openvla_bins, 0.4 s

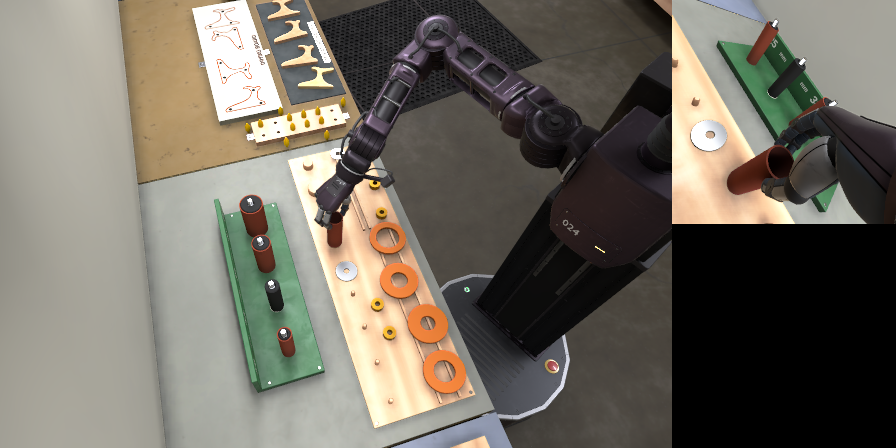R -3 -13 1085, -1 53 85, -76 55 -34, 32, tips 12 16 104, 20 61 106, 5 61 106, -9 36 49, -18 34 45. Base. Camera 1028, 1 -52 -85

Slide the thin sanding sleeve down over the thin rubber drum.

129 130 134 128 128 128 141 128 123 128 128 134 128 128 134 128 128 128 129 128 128 128 128 128 128
